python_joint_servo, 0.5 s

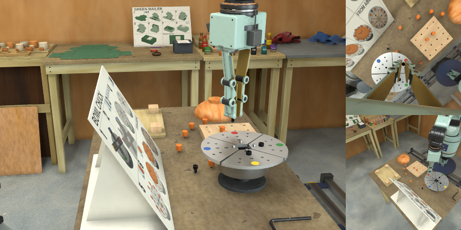R joints -19 40 84 -1 57 74, 851 280 169, 0 -2 -100, -81 -58 1, 12. Torso joints 30. Base. Camera 1117 1251 507, -11 -94 -34, -99 11 -1
arm.servo_j([-0.334, 0.695, 1.459, -0.019, 0.989, 1.294])
arm.gripper.move(0.012)
torso.move(0.030)
base.move(0.000, 0.000, 0.000)

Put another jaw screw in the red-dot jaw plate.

arm.servo_j([-0.371, 0.722, 1.466, -0.001, 0.956, 1.254])
arm.gripper.move(0.000)
